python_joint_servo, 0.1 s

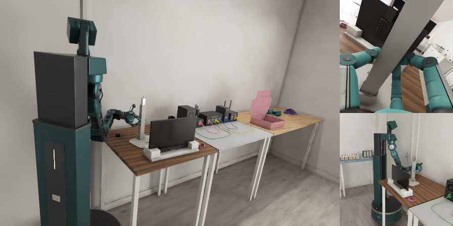R joints -13 17 95 -89 -86 158, 433 -152 930, -39 -92 1, -92 39 0, 25, tips 0 -41 153, 9 5 146, -9 5 148. Torso joints 547. Base. Camera -874 -708 1408, 93 24 -27, 28 -95 11
arm.servo_j([-0.228, 0.292, 1.651, -1.555, -1.506, 2.757])
arm.gripper.move(0.025)
arm.move_thumb(0.000, -0.041, 0.153)
arm.move_index(0.009, 0.005, 0.146)
arm.move_middle(-0.009, 0.005, 0.148)
torso.move(0.547)
base.move(0.000, 0.000, 0.000)

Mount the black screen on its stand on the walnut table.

arm.servo_j([-0.228, 0.288, 1.630, -1.556, -1.506, 2.784])
arm.gripper.move(0.010)
arm.move_thumb(0.000, 0.003, 0.132)
arm.move_index(-0.015, -0.009, 0.123)
arm.move_middle(0.020, -0.011, 0.120)
